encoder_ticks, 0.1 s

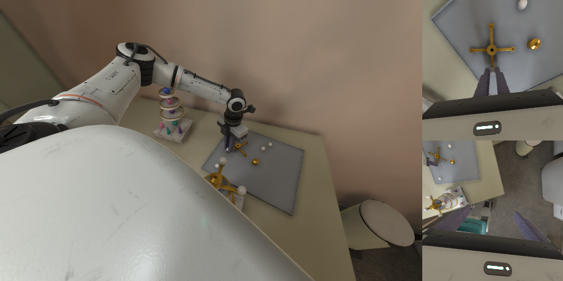R joints 157 38 -115 101 -37 102 -123, 325 -181 474, 0 0 -100, 0 -100 0, 128. L joints 91 50 -114 95 89 -67 37, 475 285 40, 0 0 -100, -15 -99 0, 17. Torso joints 356. Base. Head 45 49. Camera 126 55 563, 47 46 -75, 70 -71 0
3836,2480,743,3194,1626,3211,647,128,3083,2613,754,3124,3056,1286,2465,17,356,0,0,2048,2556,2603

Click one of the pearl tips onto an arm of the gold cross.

3836,2479,743,3193,1626,3211,647,128,3068,2608,752,3115,3048,1299,2465,0,356,0,0,2048,2556,2602
